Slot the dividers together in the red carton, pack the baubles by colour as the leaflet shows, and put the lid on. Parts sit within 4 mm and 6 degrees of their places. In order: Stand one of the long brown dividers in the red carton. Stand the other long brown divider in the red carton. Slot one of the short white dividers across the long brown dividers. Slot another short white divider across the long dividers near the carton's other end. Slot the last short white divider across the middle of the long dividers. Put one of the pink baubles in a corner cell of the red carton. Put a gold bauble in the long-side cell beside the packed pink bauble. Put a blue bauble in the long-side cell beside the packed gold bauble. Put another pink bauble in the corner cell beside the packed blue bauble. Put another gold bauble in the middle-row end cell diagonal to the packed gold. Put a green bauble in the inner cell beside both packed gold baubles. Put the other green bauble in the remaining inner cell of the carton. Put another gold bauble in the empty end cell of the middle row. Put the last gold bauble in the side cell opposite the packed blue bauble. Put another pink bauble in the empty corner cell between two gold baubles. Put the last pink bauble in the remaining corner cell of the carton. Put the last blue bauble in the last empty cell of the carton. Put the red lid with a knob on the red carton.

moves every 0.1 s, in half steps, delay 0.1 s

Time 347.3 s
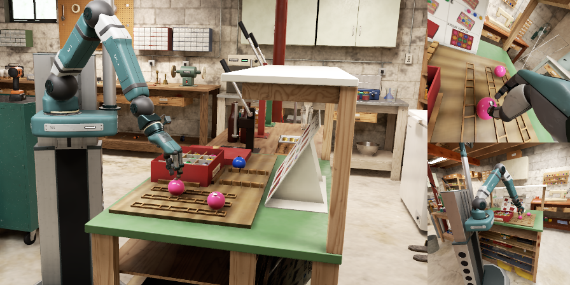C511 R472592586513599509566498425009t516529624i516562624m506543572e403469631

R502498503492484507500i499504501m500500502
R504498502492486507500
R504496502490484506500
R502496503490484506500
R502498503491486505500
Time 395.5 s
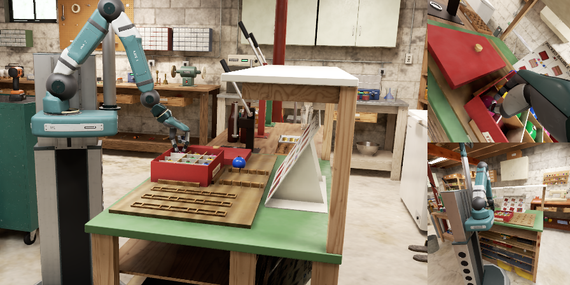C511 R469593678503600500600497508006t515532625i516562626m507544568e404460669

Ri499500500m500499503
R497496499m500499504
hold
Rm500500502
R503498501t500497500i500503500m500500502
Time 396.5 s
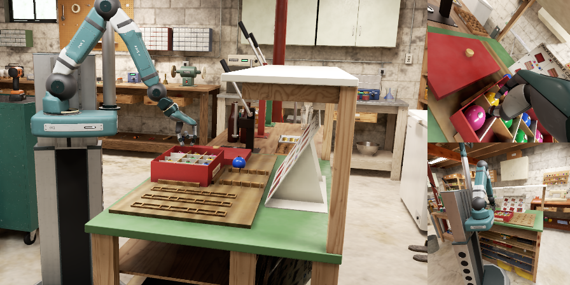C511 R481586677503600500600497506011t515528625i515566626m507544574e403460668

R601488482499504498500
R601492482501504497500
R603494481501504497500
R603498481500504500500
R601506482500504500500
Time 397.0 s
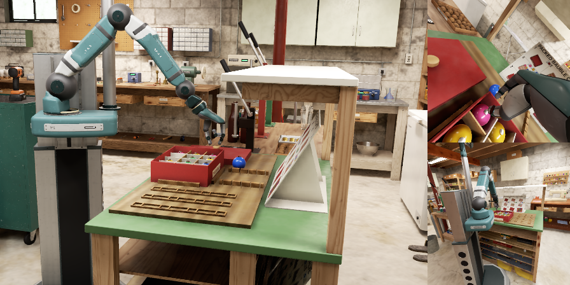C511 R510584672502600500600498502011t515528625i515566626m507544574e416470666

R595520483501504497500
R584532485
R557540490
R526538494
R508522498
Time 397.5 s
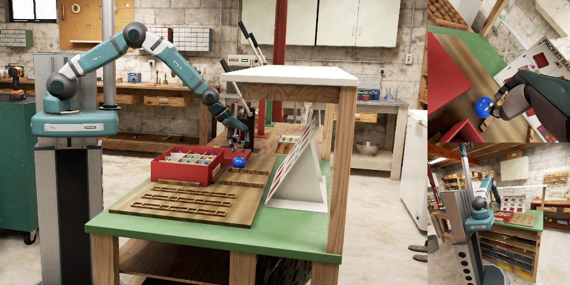C511 R528592669503600500600497500011t515528625i515566626m507544574e429485665

R500508500
hold
hold
hold
R500506500t500507500i500493500
R501514502
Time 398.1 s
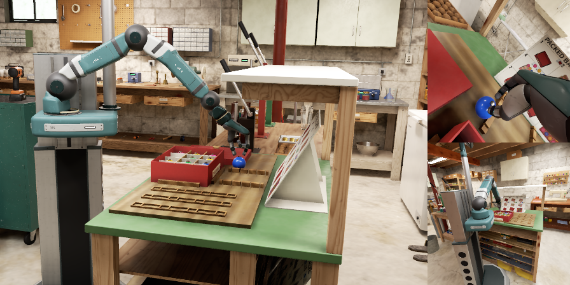C511 R528593669503600500600497500011t515528625i515566626m507544574e429486665

R501514502i501492500
R500508500t500506500i501492500
Rt500504500i501495500
R499504498t501505498i501494497m500500499
R500506500t501506497i501493496m500500497
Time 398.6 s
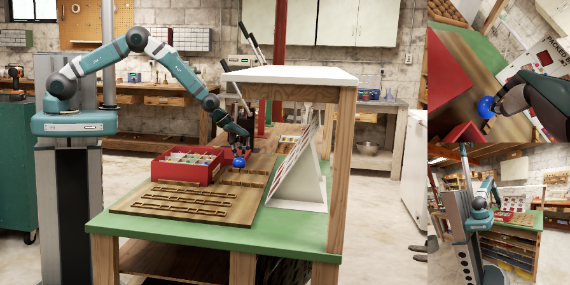C511 R529595669504600500600496500001t515534625i516557627m507544574e430487665

Ri501495497
Ri501494498m500500497
Rm500500497
hold
Rm500500497
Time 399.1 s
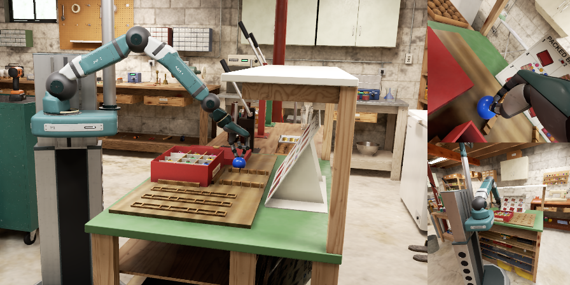C511 R529595669504600500600496500001t515535624i516558626m507544569e430488665

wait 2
Rm500500498
R497502499
hold
R499498498
R500486500
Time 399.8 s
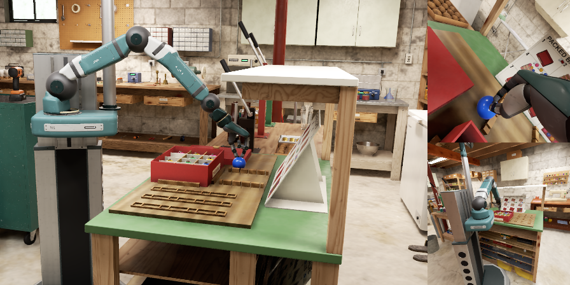C511 R529595669504600500600496500001t515535624i516557626m507544566e430487665

R500468500t501505499i501495498
R498446501t500504499m500500501
R497432499
R490424499i500496499
R477428497
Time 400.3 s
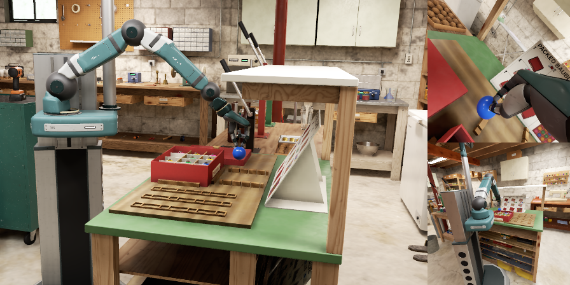C511 R527578669504600500600496500001t515534624i516557626m507544567e424479665

R452448494500502500500
R428472492
R415488490
R412496489499502503500
R412500489
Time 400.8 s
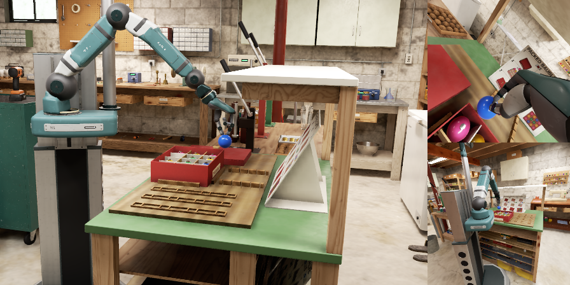C511 R509573667504600500600496499001t515534624i516557626m507544567e410465665

R413502491501502502500
R413500491501504502500t501506499i501495498
R412500489i501494498
R414500488499502503500
R417502489m500500499
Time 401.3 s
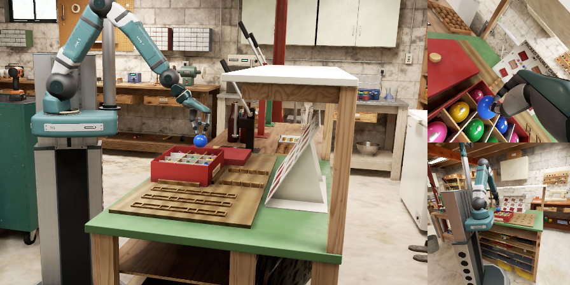C511 R485573664504600500600496496001t515535625i516557626m507544567e395456664

R425504491500504500500
R437506491
R448512494i501495499
R457518495499502503500t501504499i501496499m500500501
R469526495
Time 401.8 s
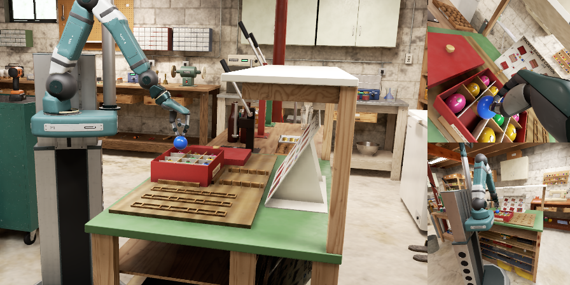C511 R468575662504600500600496494001t515535625i516558626m507544567e387452663

R479536496
R492544498
R497546499
R500546500
R500544500
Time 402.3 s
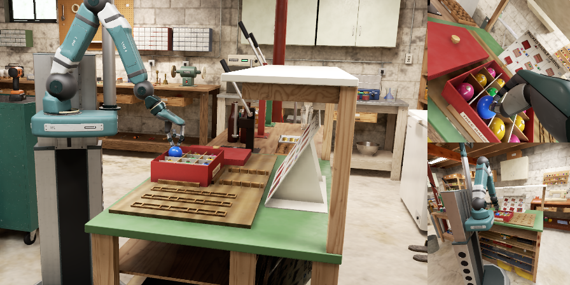C511 R466587662503600500600497494001t515535625i516558626m507544567e396456663

R500540500
R499534498
R499518498
R500504500
R498500501
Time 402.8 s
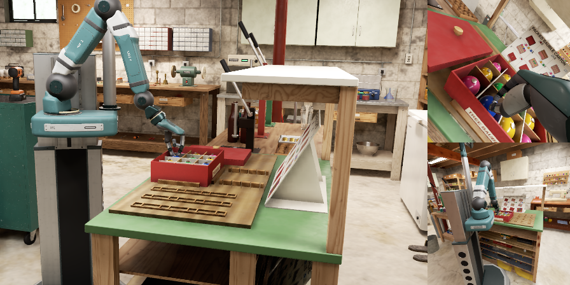C511 R466594662503600500600497494001t515535625i516558626m507544567e403460662

hold
hold
Rt500503499i500497499
Rt500501500i500499500
Rt500499500i500501500
R501500502t500497500i500503500
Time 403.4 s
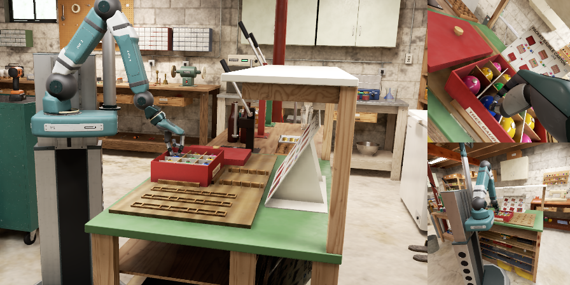C511 R466594662503600500600497494002t515534625i516558626m507544567e403460662

Rt500496500i500504500
R500500500
Rt500499500m500500502
hold
R500498500i499500499m499501503
R500488500m499500502
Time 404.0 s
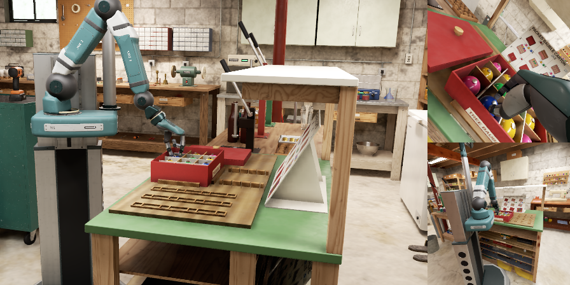C511 R466594662503600500600497494007t515531625i516562626m507544569e403460662

R501476497m500500502
R509474483500504504500m500500502
R517478466501510509500m500500502
R524488453503512512500m500500502
R527496444502512515500
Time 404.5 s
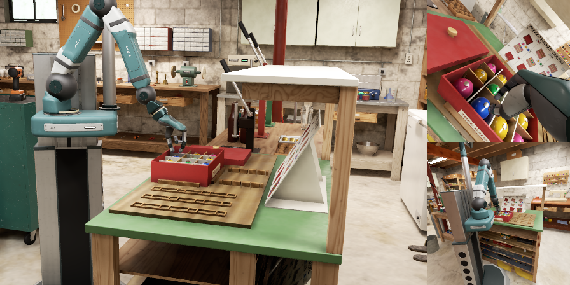C511 R468589657499600500599501489007t515531625i515562625m506544572e399458660

R528500442502512515500m500500501
R526502443502512515500m500499501
R522506450503510512500
R517510462501508509500
R508508479
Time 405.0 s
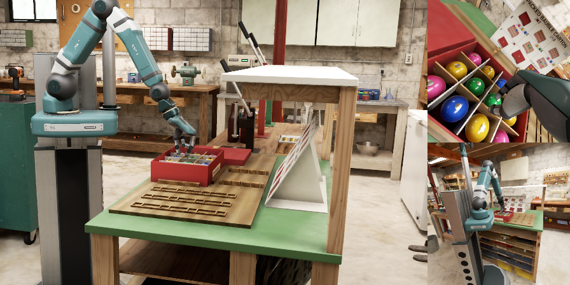C511 R475590644485599503597515479007t515531625i515562625m506543574e405462655

hold
hold
R499498498500500500500
R501500497
hold
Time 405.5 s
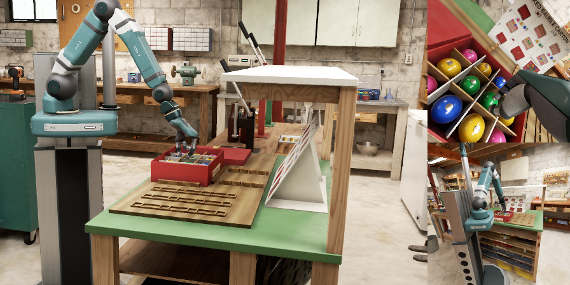C511 R476590642484599504596516478007t515531625i515562625m506543574e405462654

hold
hold
R500504500
R500508500
R500508500
R500506500
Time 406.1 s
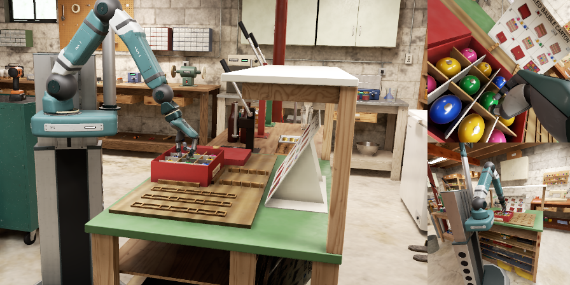C511 R476591642484599504596516478007t515531625i515562625m506543574e406463654

R500504500
hold
R498504501
R497504502i500502501
R495504503
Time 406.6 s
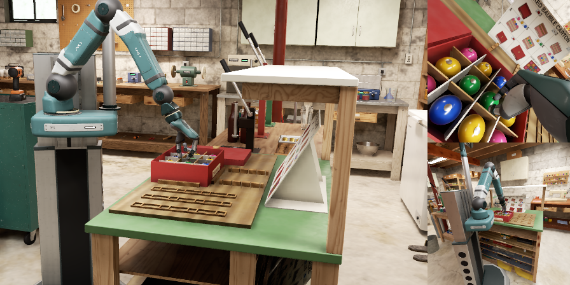C511 R476592642485599504596516478006t515531625i516560625m506543574e406463654

hold
Ri499504501
hold
hold
Ri499505502
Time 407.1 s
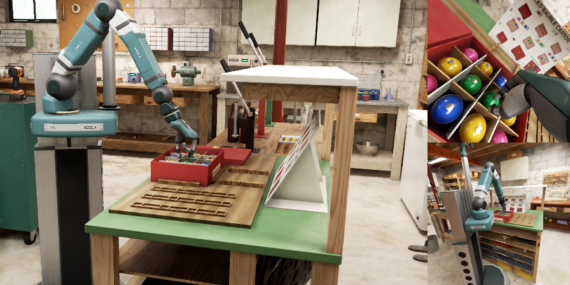C511 R476592642485599504596516478006t515531625i516560625m506543574e406463654

hold
Ri499505501
hold
R497506499
hold
R497504499
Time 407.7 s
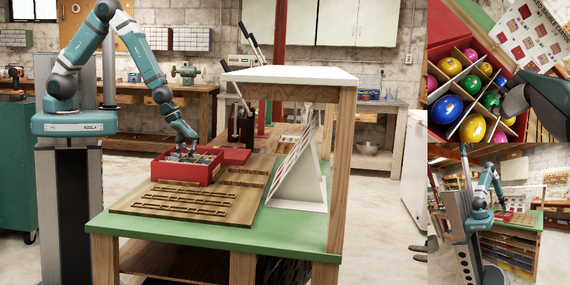C511 R476592642485599504596516478007t515531625i515562625m506543574e406463654

R497502499i499504501
R498500501
R500500500
R499498498
R499494498i500501500
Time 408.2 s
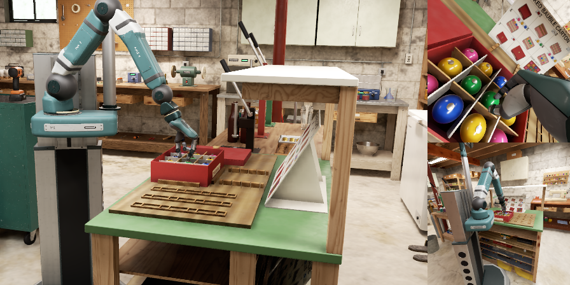C511 R475591642484599504596516478008t515531625i515565626m506543574e406462654

R501488497i500499500
R503482494i500497499
R513484478500504500500
R521488462500508500500i500498499
R527494451500510500500
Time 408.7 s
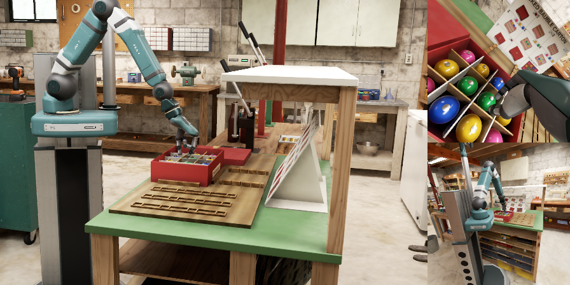C511 R477588639484599504596516476007t515531625i515562626m506543574e405462653

R530498445500510500500
R529500443500510500500
R528502446500508500500
R521506457499506498500
R515508470499504498500
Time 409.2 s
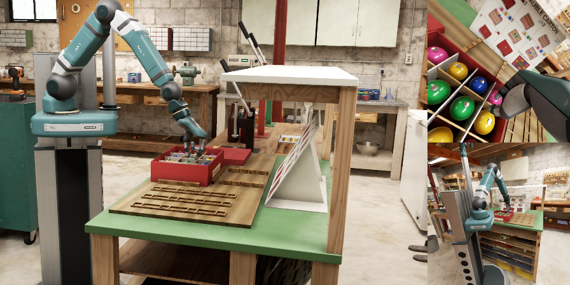C511 R485588625484599506593517468007t515531625i515562625m506543574e409467647

R505510485
R501510495
hold
R499502498
hold
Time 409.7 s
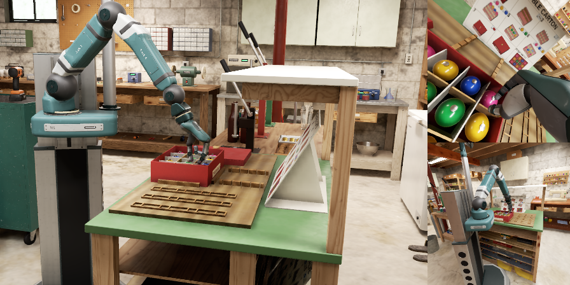C511 R487590622485599505593516466007t515531625i515562625m506543574e411468646

hold
hold
R498504501
R498508501
R500510500
R500508500
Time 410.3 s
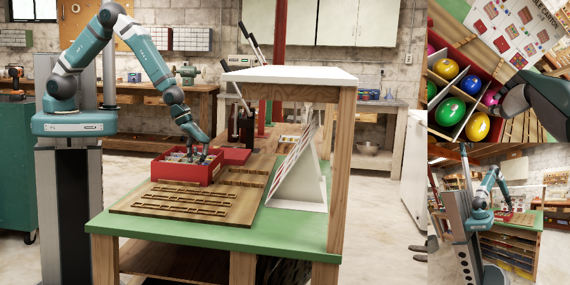C511 R487591622485599505593516466007t515531625i515562625m506543574e411469646

hold
R498504501
R500504500
Ri500502501
R501502502
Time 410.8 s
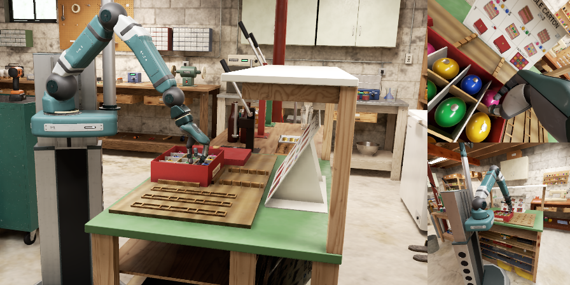C511 R487592622485599505593516466006t515531625i516560625m506543574e412469645

hold
Ri499504501
hold
R500502500
R500500500i499504501
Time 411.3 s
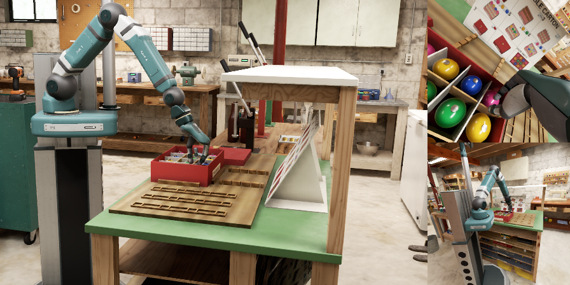C511 R487592623485599505593516466006t515531625i515561625m506543574e412469646

R500498500
R500496500
R501488502
R501482506500498500500i500499500
R505484520500496500500
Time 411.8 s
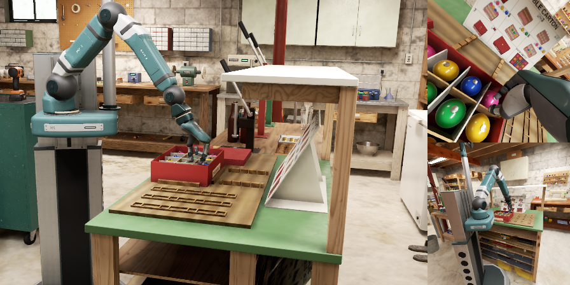C511 R487589623485599505593516467008t515531625i515564626m506543574e411468646

R511490535500492500500i500498499
R518494545500490500500
R519498552500488500500
R515502549500490500500
R513504538500492500500
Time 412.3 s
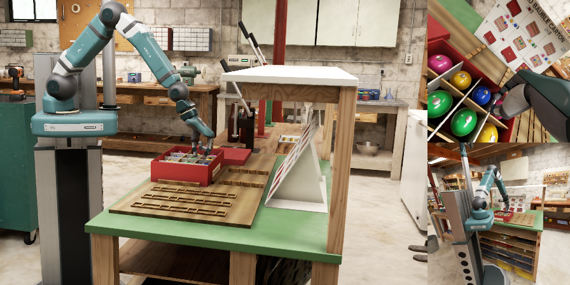C511 R491588635485599504596516475006t515531625i515562625m506543574e412468651

R510508524
R504510514500498500500
R500508504
hold
hold
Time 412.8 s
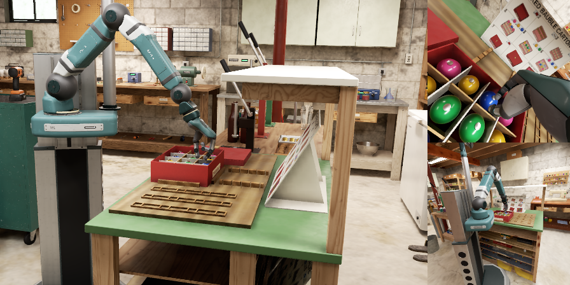C511 R492590638485599503596516478007t515531625i515562625m506543574e413469652

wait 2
R500504500
R500508500
R500510500
R500508500
R500506500
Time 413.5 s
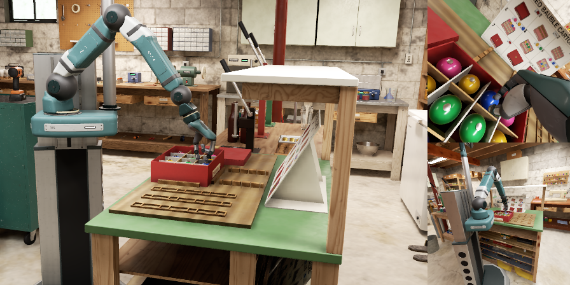C511 R492592638485599504596516478006t515531625i515561625m506543574e414470652

R498504501
hold
R497502502i500502501
R492502502i500503501
R492504502
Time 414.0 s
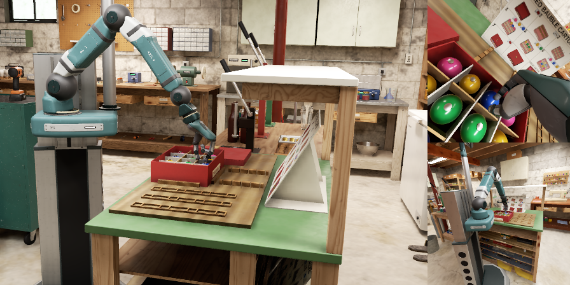C511 R492592638485599504596516478006t515531625i516561625m506543574e414469652

R492504502i499503501
hold
Ri499504501
R498500501i500500499
R498498501i500499500
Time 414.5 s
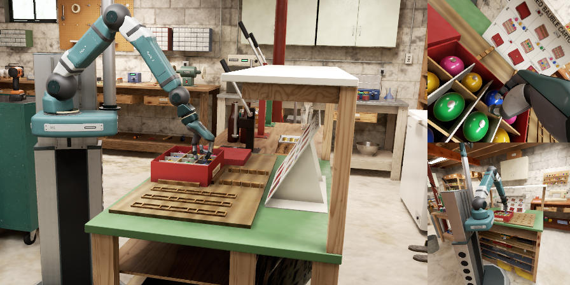C511 R491592639485599504596516478007t515531625i515563626m506543574e414469652

R500496500i500499500
R500494500
R500492500
R498486501
R494482501
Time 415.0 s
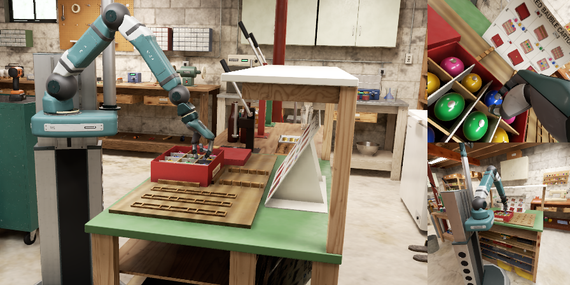C511 R491590639485599504596516478007t515531625i515563626m506543574e413468653

R480484505
R466490506
R457494509
R451498511
R455502510
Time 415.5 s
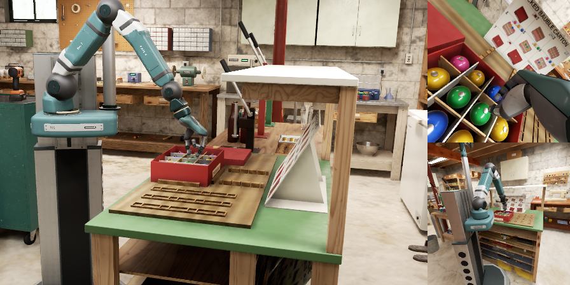C511 R481588641485599504596515478007t515531625i515563626m506543574e406463654

R463506508
R479510503
R491512501
R498512501
R500510500
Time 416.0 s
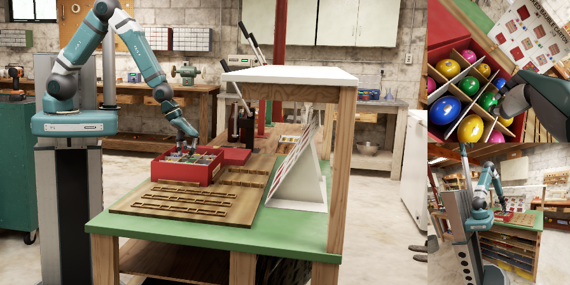C511 R476590642485599504596516478007t515531625i515563626m506543574e405462654

R500508500
R498508501
R500506500
R498506501
Ri500501500
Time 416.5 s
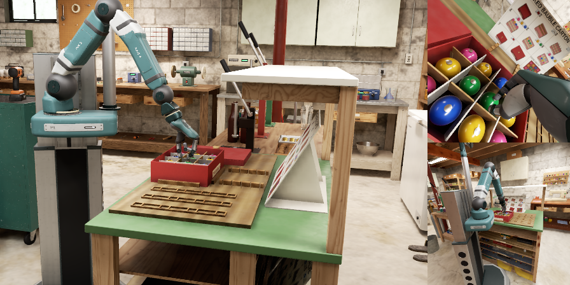C511 R476592642485599503596515478006t515531625i516560625m506543574e406463654

R494504501
R492504502
R492504502i499504501
R492504502
Ri499505501
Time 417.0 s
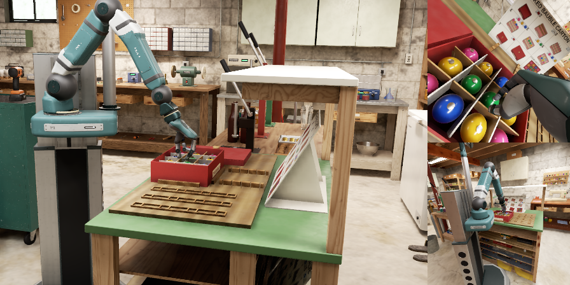C511 R475592642485599504596515478006t515531625i516560625m506543574e406463654

hold
Ri499505501
R498502501i499505501
hold
R497498499
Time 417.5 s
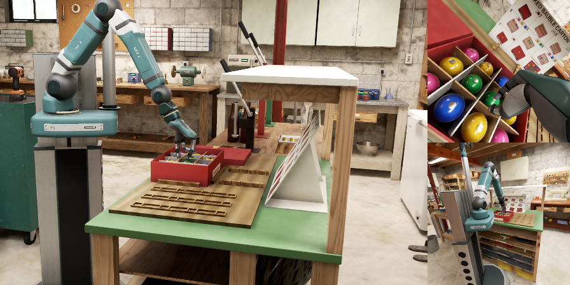C511 R475592643485599504596515478007t515531625i515562625m506543574e406462654

R497496499
R500488500
R505482504500498500500i500499500
R519486512500496500500i500497500
R533492520500494500500
